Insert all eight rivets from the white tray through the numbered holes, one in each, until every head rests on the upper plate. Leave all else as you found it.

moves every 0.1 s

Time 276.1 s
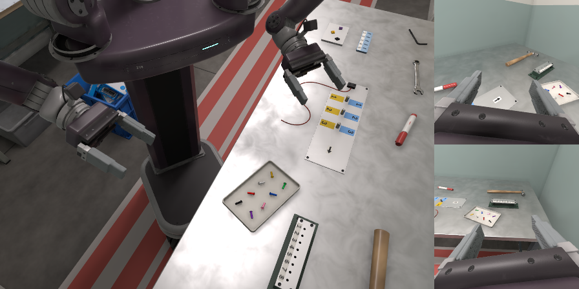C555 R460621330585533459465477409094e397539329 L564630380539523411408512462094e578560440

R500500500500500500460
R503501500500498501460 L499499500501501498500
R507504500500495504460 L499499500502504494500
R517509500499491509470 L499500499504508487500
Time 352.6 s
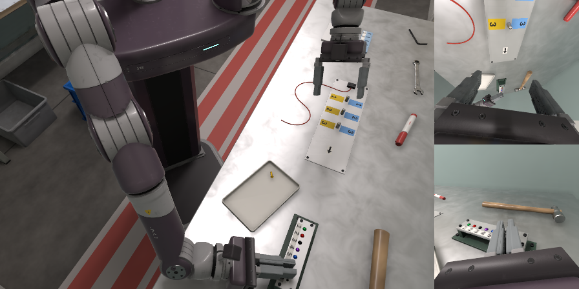C555 R537657285599514495497485401010e458596326 L575635384499578437582465455094e556524423

R499499500500500500506
hold
hold
R499497501
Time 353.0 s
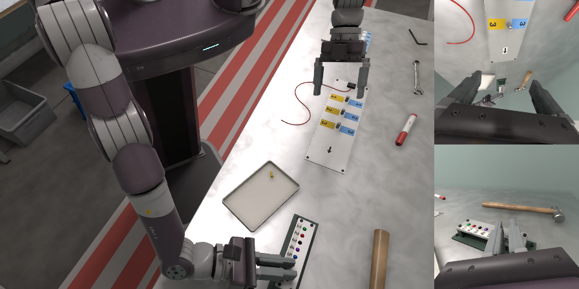C555 R537657285599514495497485401014e458596326 L575635384499578437582465455094e556524423

R499493502501500501500
R501489504505501505510
R502487508510502511500
R504489514515505518500
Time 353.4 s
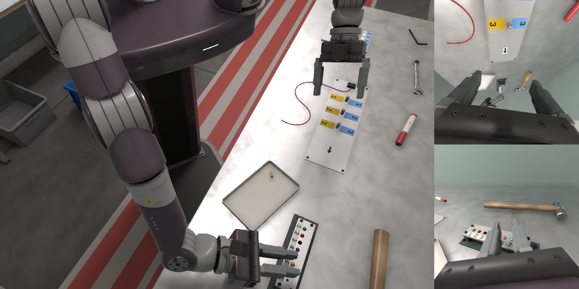C555 R538653288596527494495495400024e460585325 L575636384499578437582465455094e556524423

R506493521519509525500
R505496527521514530500
R503498531520518533500
R500500534516522532500
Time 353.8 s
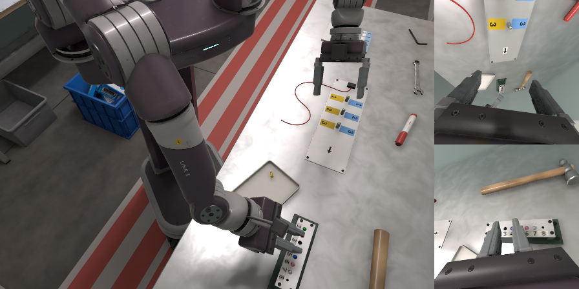C555 R540652299573567488469517406024e469559333 L575636385499578437582465455094e556524423

R498503536512526531500
R496507540510530528500
R494509543507534525500
R492510546508536521500
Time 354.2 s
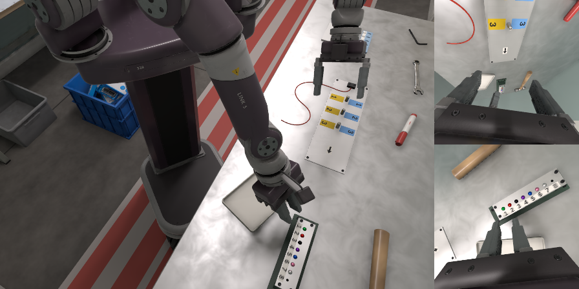C555 R538655316533591474426508434024e483546348 L575636384499578437582465455094e556524423

R490512550512537516500
R489513548515535511500
R490514544516531509500
R492514536516525507500
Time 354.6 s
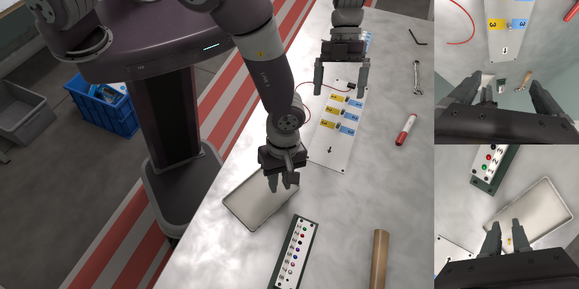C555 R535661335507599485402503479024e494547357 L575636385499578437582465455094e556524423

R494513528514519505500
R496510519511512503500
R497507512507507501500
R498504506
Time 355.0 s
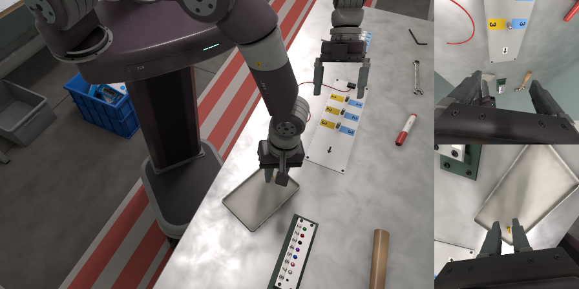C555 R533665342501600497400501495024e496551357 L575636384499578437582465455094e556524423

R498501502502501500500
R499500501
R499499500500500500500
hold
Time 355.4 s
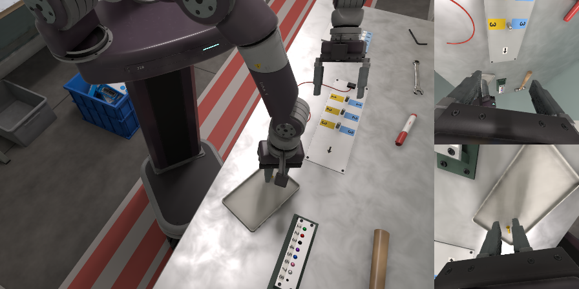C555 R534665342501600499400501496024e496551357 L575636384499578437582465455094e556524423

R499499501
hold
hold
R499500500500500500494
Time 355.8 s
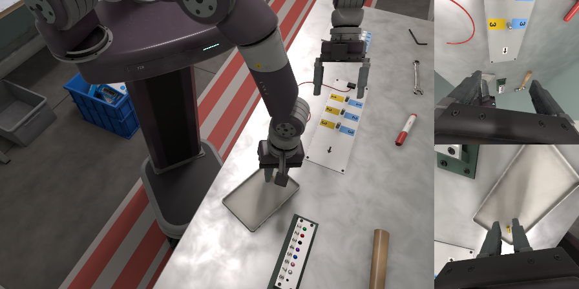C555 R534666342501600498400501496024e496551357 L575636385499578437582465455094e556524423

R498501500
R498503500500500499500
R498504501
R498503501
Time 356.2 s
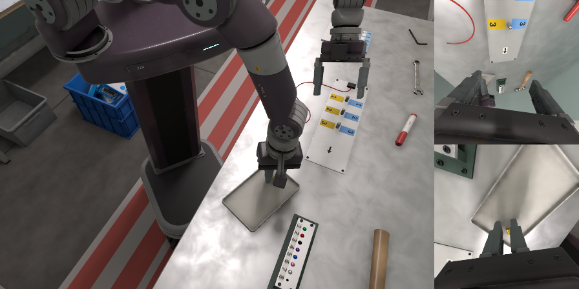C555 R533667343502600499400502496018e496552357 L575636384499578437582465455094e556524423

R499503500
R499503500500500499500
R499503500
R499503500
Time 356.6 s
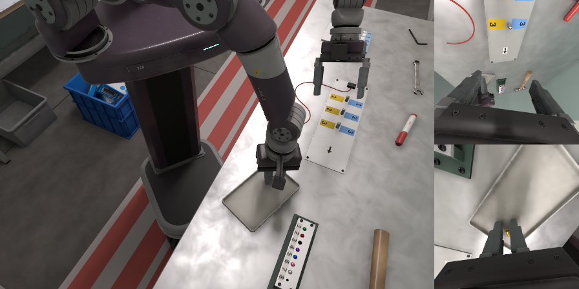C555 R533669342502600499400502496018e496554357 L575636384499578437582465455094e556524423

R499503500
R499503501
R499502501
R499499500
hold
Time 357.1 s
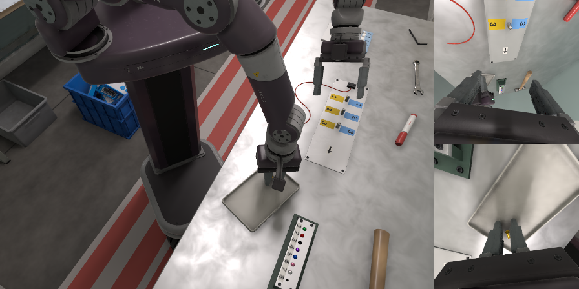C555 R533670342502600499400502496018e496555357 L575636385499578437582465455094e556524423

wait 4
R499499501
hold
R499498501
R499494500
R498490500500500500506
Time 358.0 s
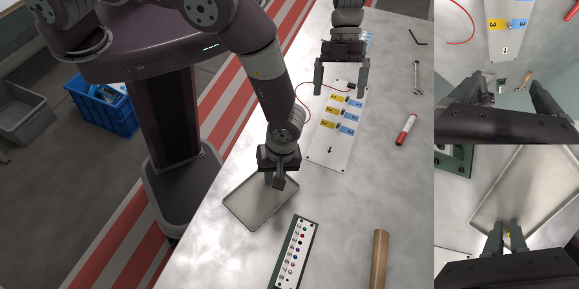C555 R533669342502600499400502496018e496554357 L575636384499578437582465455094e556524423

R498489500
R499490500
R499494501
hold
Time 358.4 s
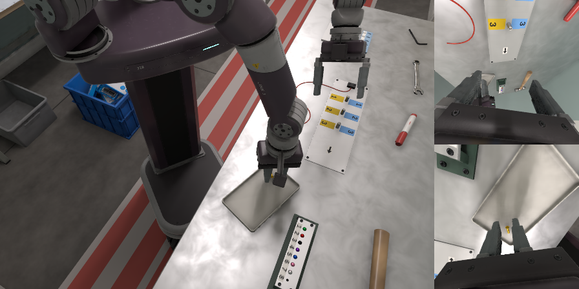C555 R533666342502600499400502496024e495551357 L575635385499578437582465455094e556524423

hold
hold
R499503500500500500494
R499506500
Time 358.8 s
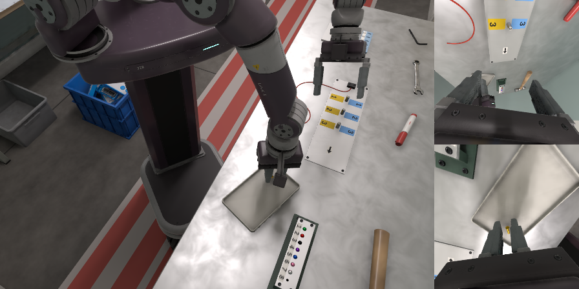C555 R533667342502600499400502496018e496552357 L575635385499578437582465455094e556524423

R499507500500499500500
R499507500
R499505501
R499503501500500500500
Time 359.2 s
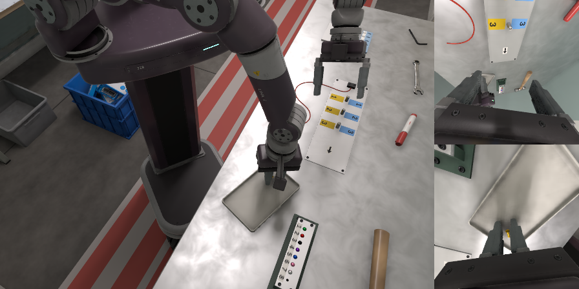C555 R533669342502600499400502495018e496554357 L575636384499578437582465455094e556524423

hold
hold
R499499500500500500482
hold
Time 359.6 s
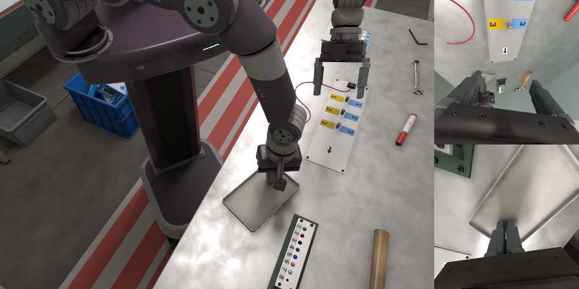C555 R533670342501600499400501495008e496555357 L575635385499578437582465455094e556524423

hold
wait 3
R499492499499499500500
R499484496497498499500
R500479487494493497500
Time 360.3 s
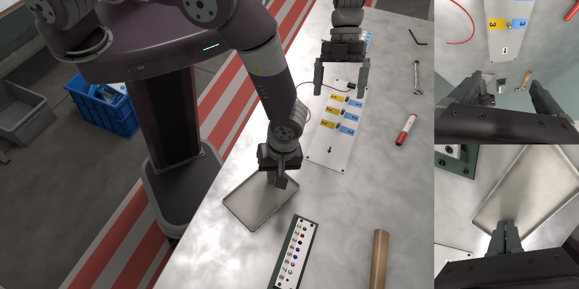C555 R533667342502600497400502493007e496552357 L575636384499578437582465455094e556524423

R502477477490487494500
R504481463485480490500
R505485452483473487500
R505486447485469482500
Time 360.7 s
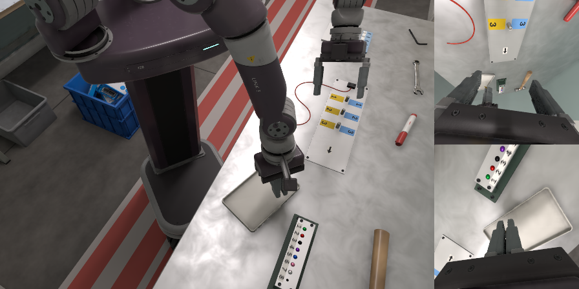C555 R535659326519596481408511463007e491545353 L575636385499578437582465455094e556524423

R505486447487468477500
R503486449486470473500
R501486450483473471500
R499487452479477469500
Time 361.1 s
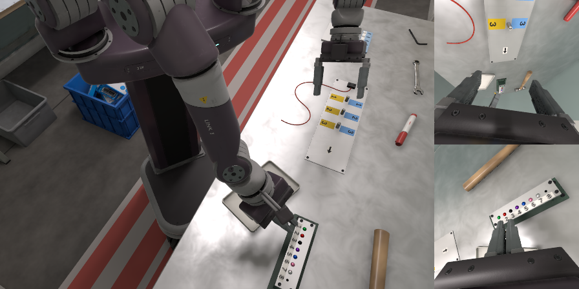C555 R537653304561577480441527424007e475550339 L575635384499578437582465455094e556524423

R498490455475481468500
R496496460472485469500
R494501465472488472500
R493504474477493478500
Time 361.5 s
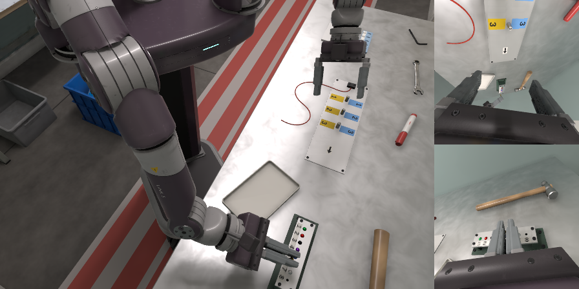C555 R537651287591535478473512405007e463573328 L575635384499578437582465455094e556524423

R494506482482496483500
R495506490488498490500
R496505496493500495500
hold
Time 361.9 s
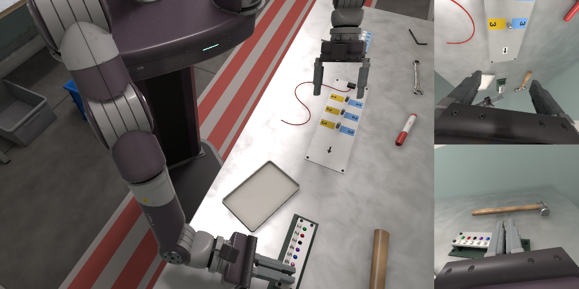C555 R535654281596515478478498403007e459589327 L575635384499578437582464455094e556524423

hold
hold
hold
R499502500500500498500
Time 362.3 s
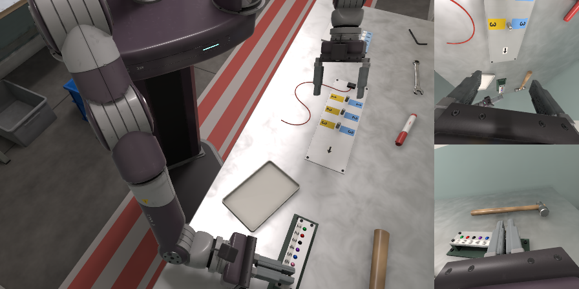C555 R535654281596514477477497403007e459589327 L575635384499578437582465455094e556524423

R499503500499500497500
R499503500499500498500
R500502500
R499500501
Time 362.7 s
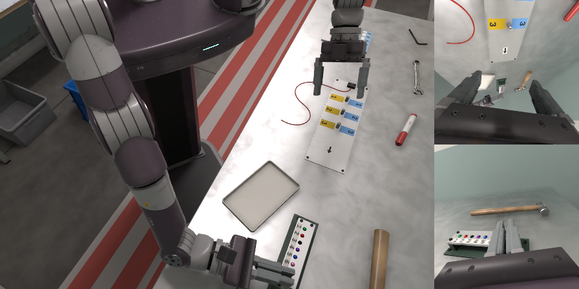C555 R536656281597511477478497403007e459593327 L575635384499578437582465455094e556524423

R497500502
R497500500
R499500499
hold
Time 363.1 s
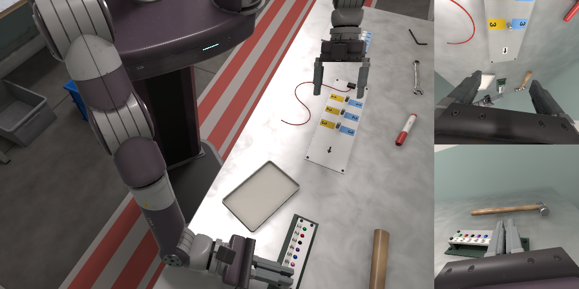C555 R535656281597511478478497403007e459593327 L575635385499578437582464455094e556524423

R500500500
R500501500
R499501500
hold
hold
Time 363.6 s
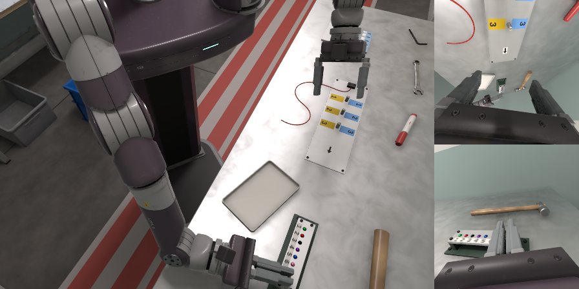C555 R535656281597511478478497403007e459594327 L575635385499578437582465455094e556524423

R499500500500500500500
R500499500
R500498501
R499498502
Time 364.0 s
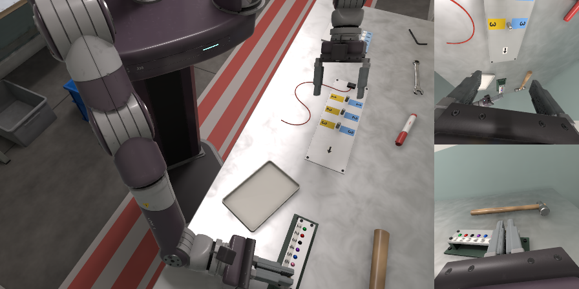C555 R535656281597511478478497403007e459593327 L575636384499578437582465455094e556524423

R498499501
hold
hold
R499499500
R499500501
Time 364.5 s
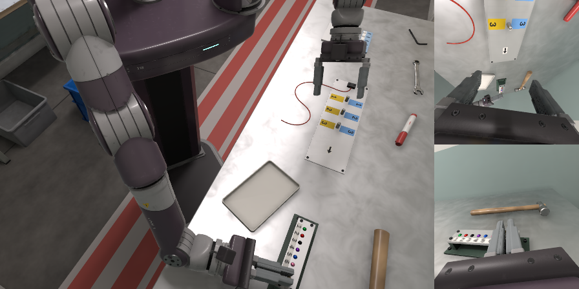C555 R535656281597511478478497403007e459594328 L575635385499578437582465455094e556524423

hold
hold
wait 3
R498499502
hold
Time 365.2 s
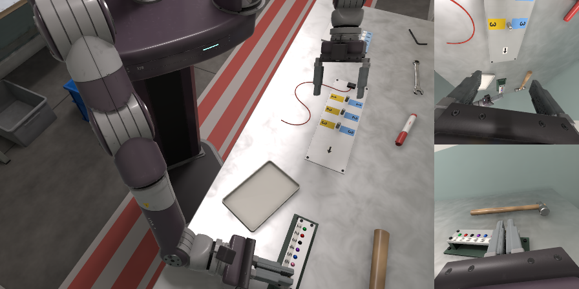C555 R535656281597511477477497403007e459594328 L575636384499578437582465455094e556524423

hold
R498499502500500500507
R498500501
R499501501500499499500
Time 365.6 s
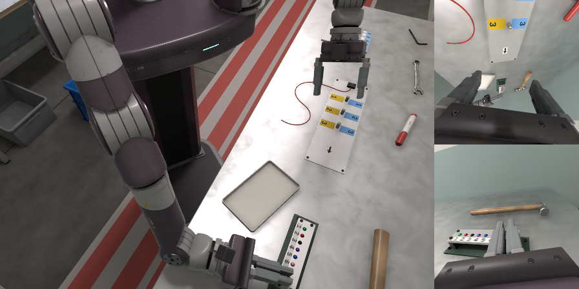C555 R535656281597511477477497403008e458594328 L575635385499578437582465455094e556524423

R499503500
R499504500
R499502501500501500507
R499500501
